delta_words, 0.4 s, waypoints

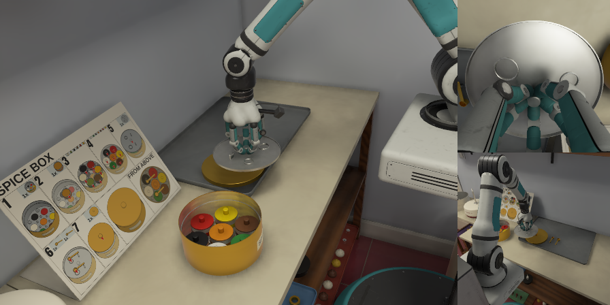R -3 585 951, 0 100 0, -97 0 -24, 12, tips 0 -14 146, 14 -5 146, 8 11 146, -8 11 147, -13 -4 146. Base. Camera 708, -5 53 85, 100 9 0

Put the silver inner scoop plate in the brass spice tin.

R left 28 up 7 near 95 tipnear 1 cw 25 close 12t500513493i483505489m490485490r511484489l517505489 B500500500
